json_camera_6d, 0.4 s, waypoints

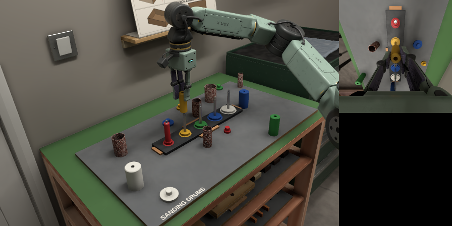R 43 -62 943, 7 87 48, -64 -33 69, 23. Base. Camera 579, -7 -87 -48
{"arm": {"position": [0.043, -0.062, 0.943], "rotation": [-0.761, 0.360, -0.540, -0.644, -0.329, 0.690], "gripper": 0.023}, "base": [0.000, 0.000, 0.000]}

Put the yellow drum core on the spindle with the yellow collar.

{"arm": {"position": [0.045, -0.040, 0.955], "rotation": [-0.762, 0.360, -0.539, -0.644, -0.327, 0.691], "gripper": 0.019}, "base": [0.000, 0.000, 0.000]}
